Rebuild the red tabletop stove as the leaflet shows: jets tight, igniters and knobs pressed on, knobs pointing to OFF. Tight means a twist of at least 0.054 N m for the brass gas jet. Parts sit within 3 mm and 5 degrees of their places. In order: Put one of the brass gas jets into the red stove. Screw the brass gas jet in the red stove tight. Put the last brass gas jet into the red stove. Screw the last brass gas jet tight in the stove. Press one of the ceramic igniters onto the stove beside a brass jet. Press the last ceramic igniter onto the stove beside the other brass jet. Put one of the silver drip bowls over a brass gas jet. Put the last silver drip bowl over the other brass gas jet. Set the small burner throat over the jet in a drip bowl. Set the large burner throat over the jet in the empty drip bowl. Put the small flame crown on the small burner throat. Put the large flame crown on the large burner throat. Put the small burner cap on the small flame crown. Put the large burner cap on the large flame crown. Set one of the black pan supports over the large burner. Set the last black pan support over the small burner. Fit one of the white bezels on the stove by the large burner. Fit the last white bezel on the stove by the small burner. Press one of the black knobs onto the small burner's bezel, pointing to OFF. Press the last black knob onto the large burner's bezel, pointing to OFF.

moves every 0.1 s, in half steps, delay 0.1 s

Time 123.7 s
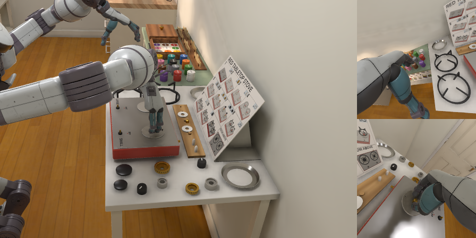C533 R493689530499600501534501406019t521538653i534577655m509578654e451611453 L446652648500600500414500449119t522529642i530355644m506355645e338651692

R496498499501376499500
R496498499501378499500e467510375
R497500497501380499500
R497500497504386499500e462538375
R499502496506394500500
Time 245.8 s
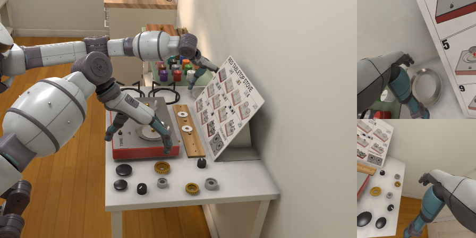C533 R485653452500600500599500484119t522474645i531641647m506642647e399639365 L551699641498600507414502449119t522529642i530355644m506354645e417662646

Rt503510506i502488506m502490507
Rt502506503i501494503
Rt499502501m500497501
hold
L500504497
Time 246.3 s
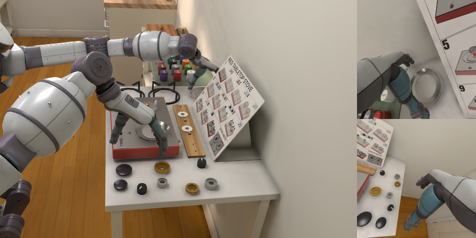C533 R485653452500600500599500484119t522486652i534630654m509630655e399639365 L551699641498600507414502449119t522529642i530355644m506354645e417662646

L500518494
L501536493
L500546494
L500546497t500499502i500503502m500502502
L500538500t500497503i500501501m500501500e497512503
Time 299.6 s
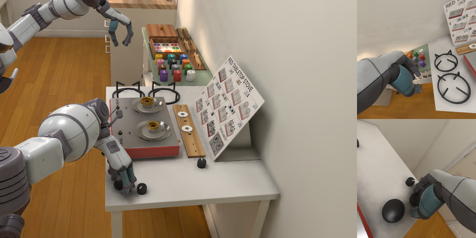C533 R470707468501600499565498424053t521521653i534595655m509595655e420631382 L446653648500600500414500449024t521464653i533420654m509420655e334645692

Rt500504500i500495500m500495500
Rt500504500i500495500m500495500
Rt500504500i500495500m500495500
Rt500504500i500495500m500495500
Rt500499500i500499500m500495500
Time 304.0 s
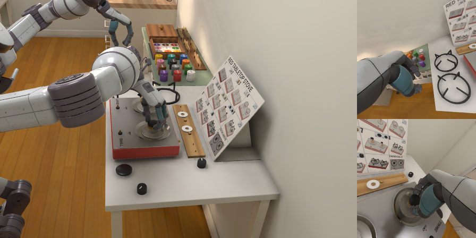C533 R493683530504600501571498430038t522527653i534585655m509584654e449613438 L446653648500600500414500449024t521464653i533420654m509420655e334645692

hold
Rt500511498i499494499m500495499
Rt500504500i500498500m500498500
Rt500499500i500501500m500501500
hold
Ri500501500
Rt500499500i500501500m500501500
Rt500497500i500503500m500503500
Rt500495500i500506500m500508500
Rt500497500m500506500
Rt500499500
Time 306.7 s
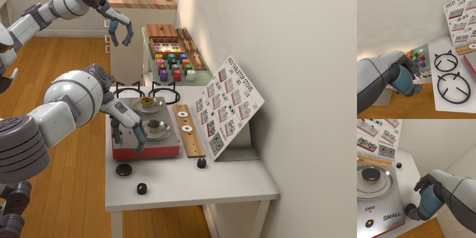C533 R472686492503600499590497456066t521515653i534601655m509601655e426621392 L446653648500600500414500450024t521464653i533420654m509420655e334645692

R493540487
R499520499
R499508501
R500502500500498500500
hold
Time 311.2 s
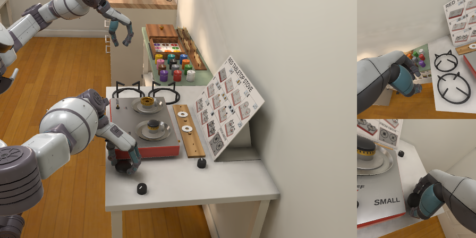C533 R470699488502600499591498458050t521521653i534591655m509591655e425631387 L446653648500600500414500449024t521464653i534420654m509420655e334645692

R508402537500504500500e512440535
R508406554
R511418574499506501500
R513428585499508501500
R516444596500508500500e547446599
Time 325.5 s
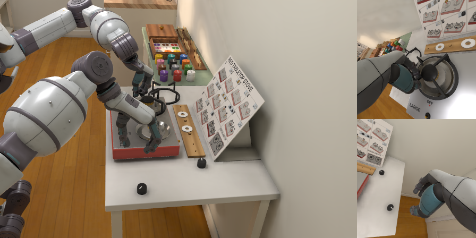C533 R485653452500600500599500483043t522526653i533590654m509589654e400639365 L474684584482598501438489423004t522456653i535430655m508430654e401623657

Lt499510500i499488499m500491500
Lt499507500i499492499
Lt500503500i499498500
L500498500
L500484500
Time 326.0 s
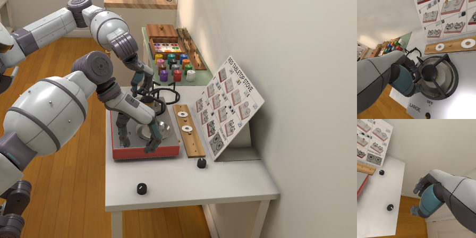C533 R485653452500600500599500483043t522526653i533590654m509589654e400639365 L474684584482598501438489423022t522464653i534420654m508422654e400623657

L500468503t500501500i500499500m501498500
L503460511i500499500
L508464526503500500500
L518478552504500501500e480492514
L528494579507502501500e473502524
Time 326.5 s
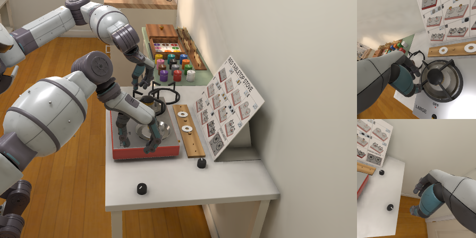C533 R485653452500600500599500483043t522526653i533590654m509589654e400639365 L475676588482598502438490422024t522464653i534420655m509420654e399620658

L532508595508502500500e469506528
L532516598508500500500
L530520596508500500500
L530522596508500500500
L532526595508500500500e480514520
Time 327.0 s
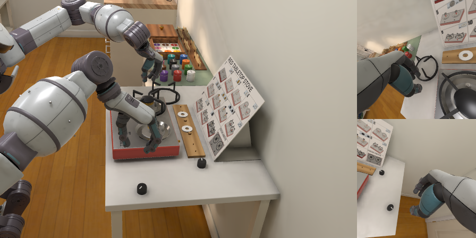C533 R485652452500600500599500483043t522526653i533590654m509589654e400639365 L484679616480598509437495422024t522464653i534420655m509420654e391624666

L530530594508500500500e481514518
L529530587508502500500e481516518
L525532579508502500500e489520514
L518528555e493516510
L511524531504500499500e493508507
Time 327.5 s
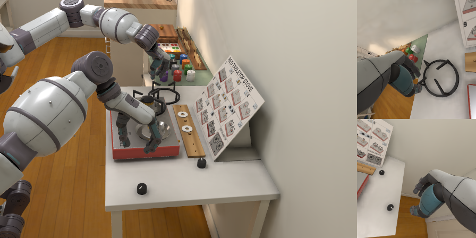C533 R485653452500600500599500483043t522526653i533590654m509589654e400639365 L491686636479597515437498422024t522464653i534420655m509420654e387627669

L506514514503500497500
hold
hold
hold
hold
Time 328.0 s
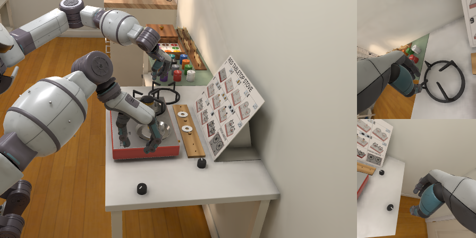C533 R485653452500600500599500483043t522526653i533590654m509589654e400639365 L492689639480597516437500422024t522464653i534420655m509420654e387629670

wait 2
L500516500
L500532500500498500500
L500542500
L501538499t500499500i500502500m500501500
L500532500t500496500i500504500m500504500
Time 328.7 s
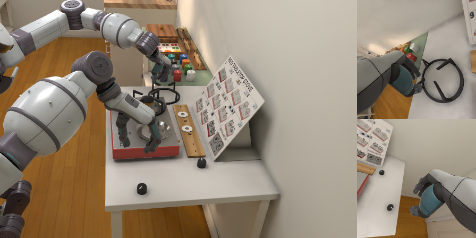C533 R485653452500600500599500483043t522526653i533590654m509589654e400639365 L492695639480597516437500422024t522464653i534420655m509420654e388632670

L500520500t500493498i500503499m499503499
L500510500t499500500i500501500m500500501
Lt500501500m500499500
Lt501492498i499505499m500505499
Lt500501501i500501500m500501500
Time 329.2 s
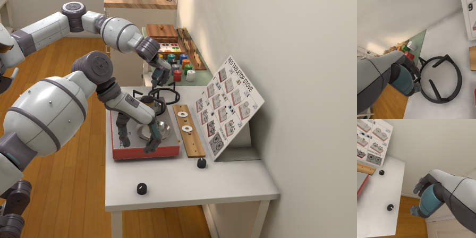C533 R485653452500600500599500483043t522526653i533590654m509589654e400639365 L492699639480597516438500422018t521461653i534423654m509422654e388634670

Lt500499501i500503500m500504500
Lt499501502i501502501m500503501
Lt500497500i500504500
Lt500495500i500505500m500504500
Lt500495500i500505500m500505500
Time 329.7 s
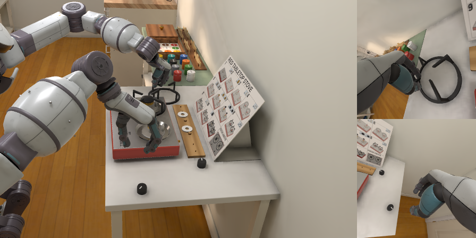C533 R485653452500600500599500483043t522526653i533590654m509589654e400639365 L492699639480597516438500422010t521458653i534427655m509427654e388634670

Lt500496500i500505500m500505500
Lt499500500i500505500m500505500
Lt501492497i499504498m500503498
Lt502479492i498508496m499508495
Lt504469487i497512494m498512493
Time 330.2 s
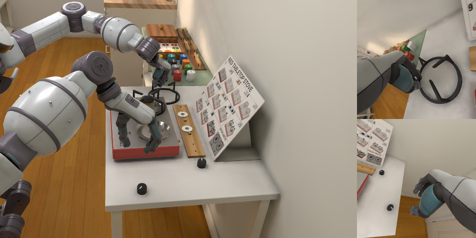C533 R485653452500600500599500483043t522526653i533590654m509589654e400639365 L492699639480597516438500422002t521455653i534433655m509432655e388634670

Lt504470487i497513494m498513493
Lt504471488
Lm500514493
L500494500
L499486499t504472488
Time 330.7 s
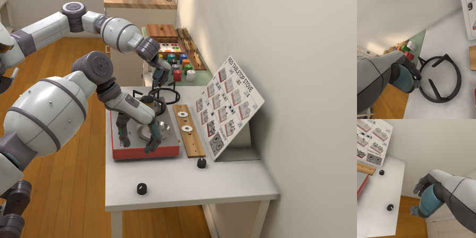C533 R485653452500600500599500483043t522526653i533590654m509589654e400639365 L492699639480597516437500422000t522452652i534433654m510432654e388634670

L499474499e496482499
L499462499
L500442494
L500420492
L499402482e497458489
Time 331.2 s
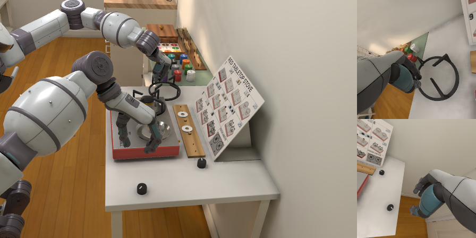C533 R485653452500600500599500483043t522526653i533590654m509589654e400639365 L492687638480597516437500422000t522452652i534432654m510433653e387629669

L497396469e504454482
L496400453497500500500e509454477
L495408441e517458472
L495420429497500500500e522460468
L494434416496500499500e527462462
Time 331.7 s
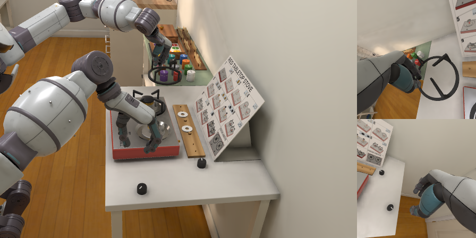C533 R485652452500600500599500483043t522526653i533590654m509589654e400639365 L491664627480597515437499422000t523452653i534432654m510433653e389619665

L494448405e532464458
L492462398496500499500e536472456
L491476394e539476454
L491488394494500500500e540482452
L493496392494500500500e541486451
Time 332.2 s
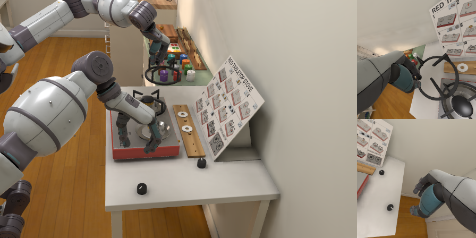C533 R485653452500600500599500483043t522526653i533590654m509589654e400639365 L488654598481597512437497422000t523452653i534432654m510433653e400610651

L493504392494500500500t502472488m497511494e543492449
L491512394e544496448
L491518394494500500500e543498447
L492522395e540494444
L491528397494500500500e532478438
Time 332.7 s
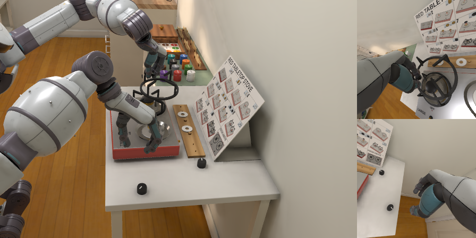C533 R485653452500600500599500483043t522526653i533590654m509589654e400639365 L486658570480598508438494422000t522452652i534432654m508433653e411608637

L492532398496500499500e530478437
L491534400494500497500e533492439
L491540405e537510444
L494544414494498500500e536514445
L495542432
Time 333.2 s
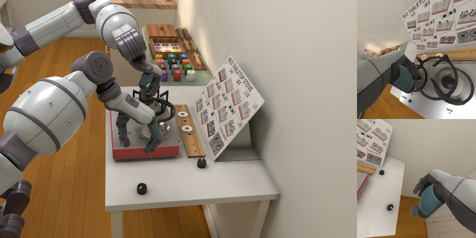C533 R485653452500600500599500483043t522526653i533590654m509589654e400639365 L484669544481598505438492422000t522452652i534432654m508433653e421607620

L496532456
L499520479
L499508493t502472488i497515494m500510496
hold
L500498500497500497500
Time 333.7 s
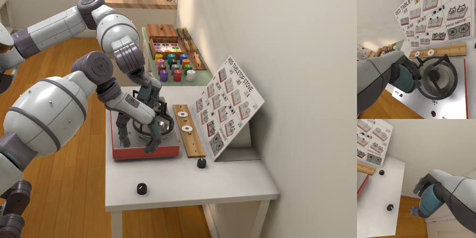C533 R485653452500600500599500483043t522526653i533590654m509589654e400639365 L483674537481598504438491422000t522452652i535433654m509433653e424609615

hold
hold
hold
hold
L499510499500498500500
L499522496500494500500
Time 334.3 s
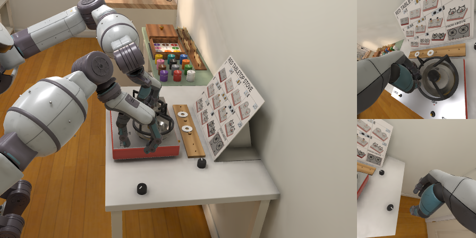C533 R485653452500600500599500483043t522526653i533590654m509589654e400639365 L483674537481598504438491422000t522452652i535433654m509432653e424610616

L500530497
L501530499
L500526500499500499500
L497520500t501478491i497511495m499508496
L499512501t500493498i499504499m500503499
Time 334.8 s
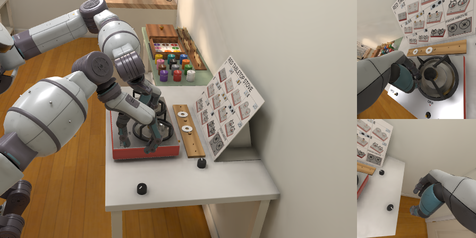C533 R485653452500600500599500483043t522526653i533590654m509589654e400639365 L483682537481598503440491420000t522452652i535433654m509432653e426614616

L500506500t500501500i500499500m500499500e499496499
L501502499500500500500
Li500499500m500499500
L500500500t500500499m500499500
Lt500502500i500497500m500497500
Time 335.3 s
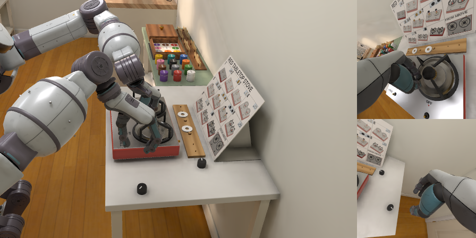C533 R485652452500600500599500483043t522526653i533590654m509589654e400639365 L483684537481598503440491420003t522454653i535430655m509431654e426614615

Lt500507500i500491500m500492500
Lt500510500i499490499m500492500
Lt500507501i499493500m500494501
Lt500503500i499498500
L500498500
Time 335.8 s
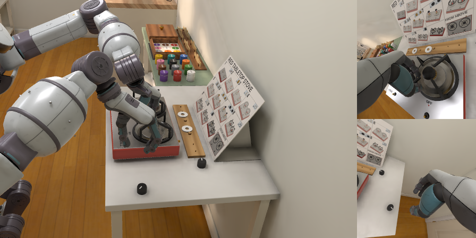C533 R485653452500600500599500483043t522526653i533590654m509589654e400639365 L483684537481598503440491420022t522464653i534420654m509422654e426614615

L500484500m500499500
L500466500
L500450500
L499444499
L499450499
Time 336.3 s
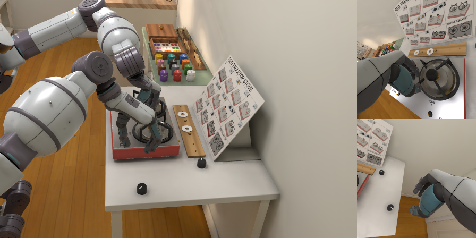C533 R485653452500600500599500483043t522526653i533590654m509589654e400639365 L483676537481598503440491420022t522463653i534421654m509421654e425611615

L500462500e492476494
L501478501
hold
hold
hold
Li500499500
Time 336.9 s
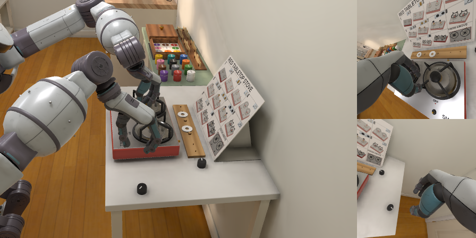C533 R485653452500600500599500483043t522526653i533590654m509589654e400639365 L483669537481598503440491420022t522463653i534421654m509421654e423607615

Lt499505502i499492502m500504497
Lt499520504i497476504m498518483
Lt500535502i494464502m498525462
Lt501538498i490461496m500516452
Lt501531495i492474494m501504462
Lt500518496i494487496m501500479
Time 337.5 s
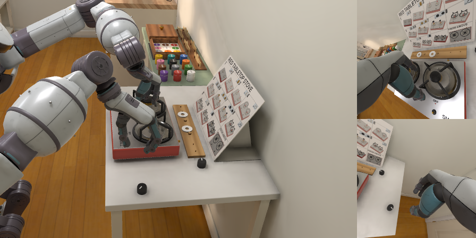C533 R485653452500600500599500483043t522526653i533590654m509589654e400639365 L483669537481598503440491420069t522501655i525378656m507445607e423607615

Lm501501491
hold
hold
hold
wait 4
L507488510t500492502i500502501
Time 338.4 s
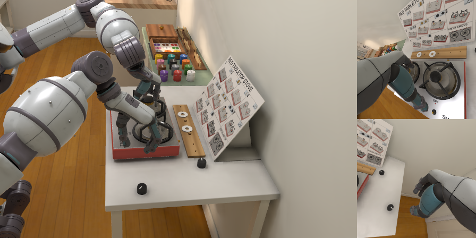C533 R485653452500600500599500483043t522526653i533590654m509589654e400639365 L483669537481598503440491420085t521514652i522370653m509445593e423607615

L517478523500500497500t500488502i500505502
L534480546500500494500t500486501i500509502
L547488563499502493500t500488500i500510501
L557500575497502491500t500490500i500510500e483506542
L560508578499502490500t500490500i500509500
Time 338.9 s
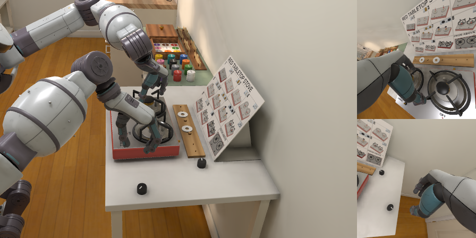C533 R485653452500600500599500483043t522526653i533590654m509589654e400639365 L493665549485599502439493421060t521496653i522384655m509445593e420607622

L560516578499502490500t500491498i500510500
L559522577499500490500t501490491i500510498
L559530577499500490500t502489483i500511492
L559536574499502490500t502491483i501510487e488524537
L556544571499502490500t501496490i502508487
